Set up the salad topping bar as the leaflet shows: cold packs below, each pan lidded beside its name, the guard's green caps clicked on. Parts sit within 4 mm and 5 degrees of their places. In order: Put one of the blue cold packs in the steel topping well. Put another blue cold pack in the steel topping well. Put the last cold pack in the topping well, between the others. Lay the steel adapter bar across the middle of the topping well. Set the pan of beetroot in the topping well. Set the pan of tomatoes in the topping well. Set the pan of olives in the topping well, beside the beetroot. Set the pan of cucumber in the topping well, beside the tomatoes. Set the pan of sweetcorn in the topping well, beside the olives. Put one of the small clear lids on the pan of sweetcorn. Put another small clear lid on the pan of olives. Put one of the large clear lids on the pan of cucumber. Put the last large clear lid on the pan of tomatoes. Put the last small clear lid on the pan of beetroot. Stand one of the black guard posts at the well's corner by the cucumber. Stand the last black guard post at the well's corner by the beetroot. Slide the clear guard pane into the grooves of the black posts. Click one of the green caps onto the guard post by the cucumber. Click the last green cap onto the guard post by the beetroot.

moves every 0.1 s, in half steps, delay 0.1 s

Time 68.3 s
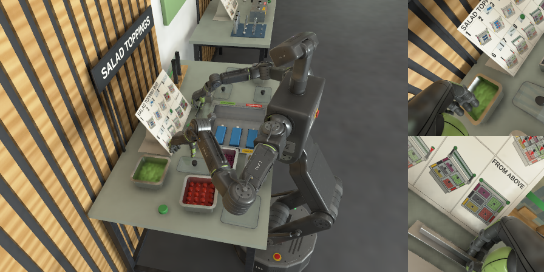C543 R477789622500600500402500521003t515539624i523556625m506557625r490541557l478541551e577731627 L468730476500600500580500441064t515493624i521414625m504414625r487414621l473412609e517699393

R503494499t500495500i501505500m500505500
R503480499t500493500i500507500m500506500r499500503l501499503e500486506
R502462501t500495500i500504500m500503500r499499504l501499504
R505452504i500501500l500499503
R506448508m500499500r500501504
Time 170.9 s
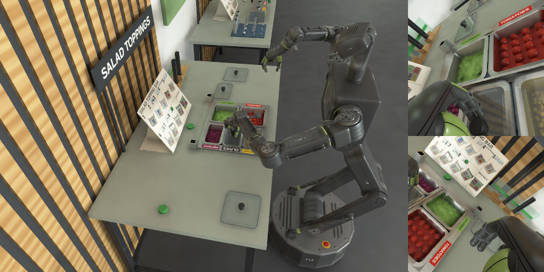C543 R583729625500600500400500507047t514516625i524577625m507577625r490540566l479539559e676697655 L527783560498600501526501403023t515475625i524438625m506436626r489457556l478458551e555728463

L501490498t500511499i500487500m500486499r500501504l501503503
L501474498t500507500i500489500m500490500l500501504
L501458496t500502500r500501506l501501503e493474496
L499450489l500499504
L501454479500498500500m500501500r500501504l501501504
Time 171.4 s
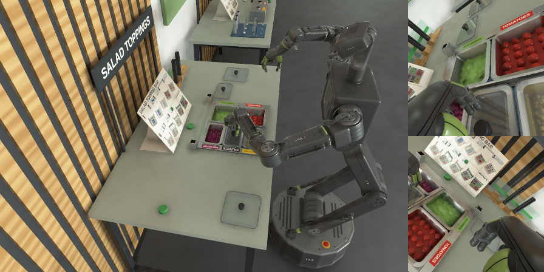C543 R583729625500600500400500507047t514516625i524577625m507577625r490540566l479539559e676697655 L527778560498600501526502403047t514485624i524423625m506422625r490459561l478460555e555726463

L499464458500494500500r500501503l501501504
L500474437500490500500r500500502
L500480413500486500500r500500501
L500482399500486500500
L501482391501486498500e529480408
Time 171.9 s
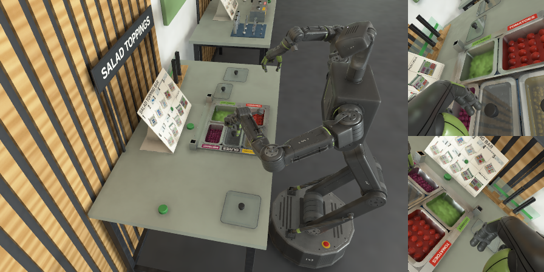C543 R583729625500600500400500507047t514516625i524577625m507577625r490540566l479539559e676696655 L527769547498600501532502405046t515484624i524423625m506423625r490460566l479461559e556721450

L501484391501486498500
L501486391499486497500
L499490390498488499500
L499492390498488499500
L499492390501488498500
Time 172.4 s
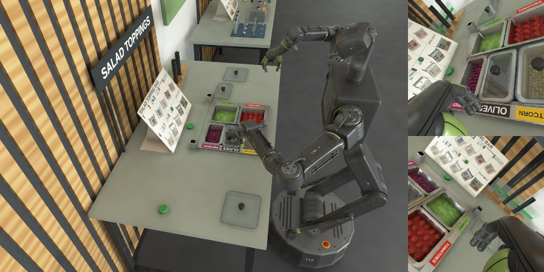C543 R583729625500600500400500507047t514516625i524577625m507577625r490540566l479539559e676697655 L527766518498600501544501410046t515484624i524423625m506423625r490460566l479461559e567717425

L502492389501488498500
L500494388498488499500
L501496391498488499500
L501498391500486500500
L499500390501486498500
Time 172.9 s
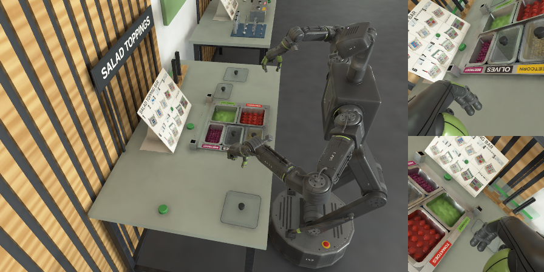C543 R583729625500600500400500507047t514516625i524577625m507577625r490540566l479539559e676697655 L526765488499600500555501416046t515484624i524423625m506423625r490460566l479461559e585711407

L499500390499488497500
L501502391498486499500
L500504392500486500500
L501506401500486500500
L500506413498486499500
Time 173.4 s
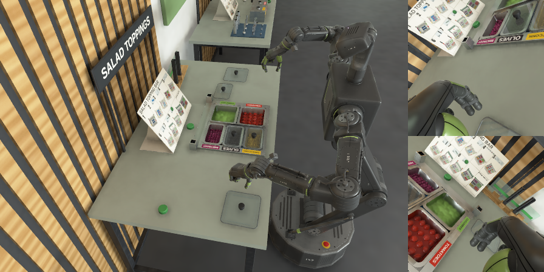C543 R583729625500600500400500507047t514516625i524577625m507577625r490540566l479539559e676697655 L526766459499600501565501424046t515484624i524423625m506423625r490460566l479461559e602705397

L499506434498490499500
L501504454500494500500
L501502477500496500500
hold
hold
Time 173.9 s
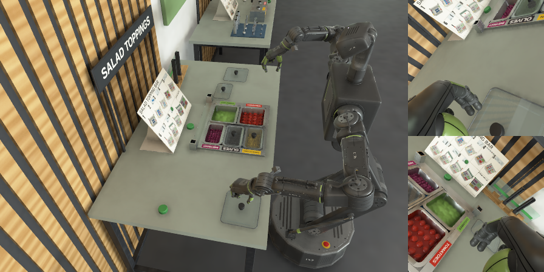C543 R583729625500600500400500507047t514516625i524577625m507577625r490540566l479539559e676697655 L526767443499600501571501430046t515484624i524423625m506423625r490460566l479461559e609701395

hold
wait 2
L501498503
hold
L499498502
hold
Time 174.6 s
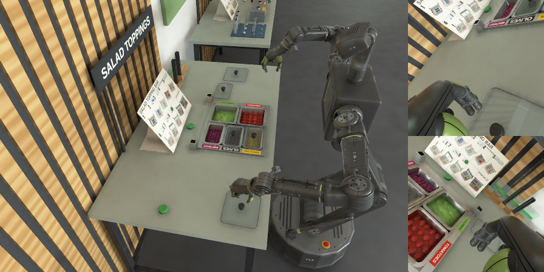C543 R583729625500600500400500507047t514516625i524577625m507577625r490540566l479539559e675697655 L526767443499600501571501430046t515484624i524423625m506423625r490460566l479461559e609701395

hold
L502520501
L501544503499500497500t501494500i499502500m500503500
L501562503t501500500i500499500m500501500
L501566503t501493499i499503500m500503499
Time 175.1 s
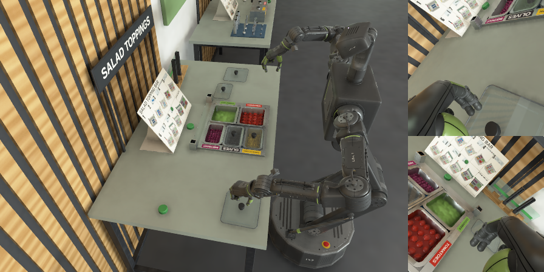C543 R583729625500600500400500507047t514516625i524577625m507577625r490540566l479539559e676697655 L526774443501600500571500430043t515482624i524424625m506424625r490460566l479461559e607703395

L502554501t500501500i500500501m500499500
L502538501
L501520498i500499500
hold
L502498501
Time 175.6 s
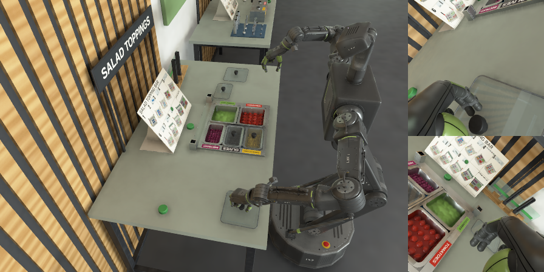C543 R583729625500600500400500507047t514516625i524577625m507577625r490540566l479539559e676697655 L526785443501600500571500430043t515482624i523424626m506424625r490460566l479461559e604706396

hold
Lt500496500i500505500m500505500
hold
Lt500496500m500505500
Lt500496500i500504500m500505500
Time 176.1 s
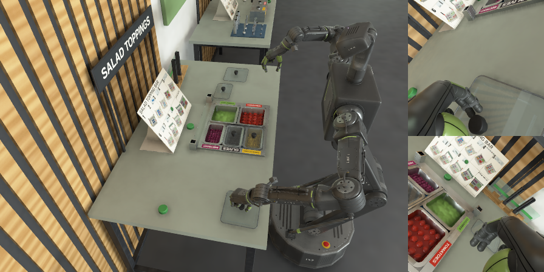C543 R583729625500600500400500507047t514516625i524577625m507577625r490540566l479539559e676697655 L526785444501600500571500430036t515479624i523428625m506428625r490460566l479461559e604706396

Li500504500m500505500
Lt500497500i500504500m500505500
Lt500497500i500504500m500505500
Lt500497500i500504500m500501500
Lt500496500i500504500m500499500
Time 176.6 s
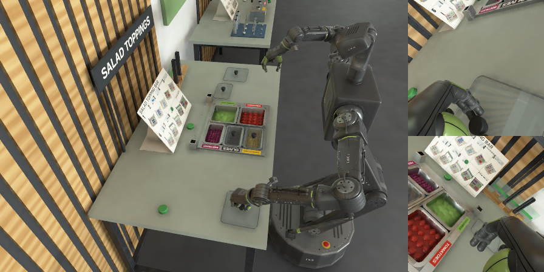C543 R583729625500600500400500507047t514516625i524577625m507577625r490540566l479539559e676697655 L526785444501600500571500430026t515475624i523434625m506435625r490460566l479461559e604706396

Lt500499500i500505500
Lt500501500i500505500
Lt500497500i500501500m500502500
Lt500492499i500502499m500504499r500500498l500499499
Lt500490498m500504499r500500497l501500497
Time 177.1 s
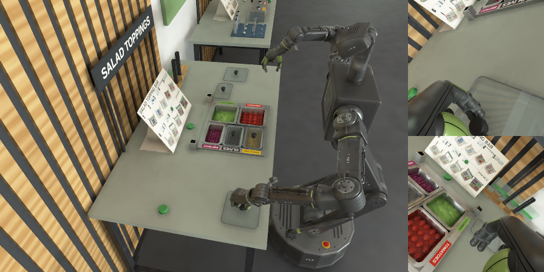C543 R583729625500600500400500507047t514516625i524577625m507577625r490540566l479539559e676697655 L526785444501600500571500430024t515474624i524437626m506434625r490460566l479461559e604706396

L502496501i499504499m500504499
L500482500t501490498i499505499m500505499r500500497l501499497
L499466502t501489497i499507498m500506498r500500497l501500497
L500458513500498500500t501488497m500507497
L497456527500496500500t501487497i499507498r500500497l500500498
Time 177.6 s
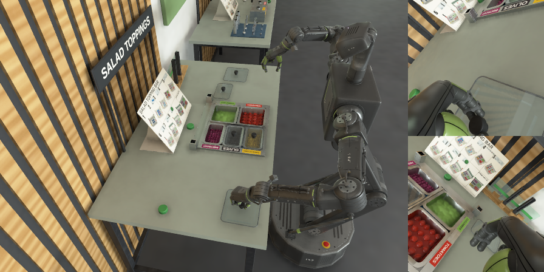C543 R583729625500600500400500507047t514516625i524577625m507577625r490540566l479539559e675697655 L526781444501600500571500430021t515472624i524437625m506435625r490460561l479461555e605705396

L496460549500494500500t501486496i499507498m499507497l500500498
L494464570500490500500t501484495i499508497m499508497r500499497
L492466588500488500500t502483495l500499498e465510511
L490468600500486500500r500499498e451510519
L488472604500486500500r500499498e442516527
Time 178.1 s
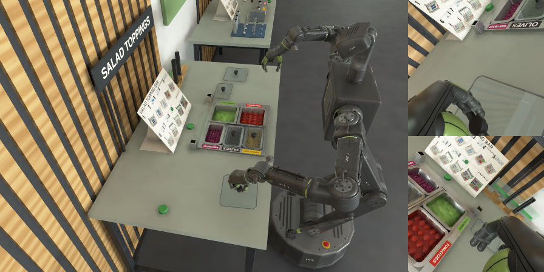C543 R583729625500600500400500507047t514516625i524577625m507577625r490540566l479539559e675697655 L524771461501600500577499436020t515472624i524438625m506435625r490459558l479460552e601706398

L490478606502486501500
L492484607502486501500r500499499l500499499
L492488605502486501500
L493494597500486500500
L493496584500488500500
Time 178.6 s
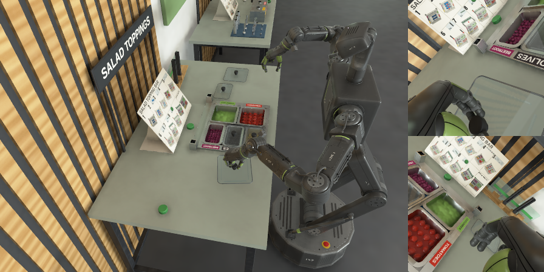C543 R583729625500600500400500507047t514516625i524577625m507577625r490540566l479539559e676697655 L521767489501600500585499447020t516471624i524437625m506436625r490458556l478459551e583712408

L494498563500490500500
L499498542499492502500
L501498522
L503498505502500501500
hold
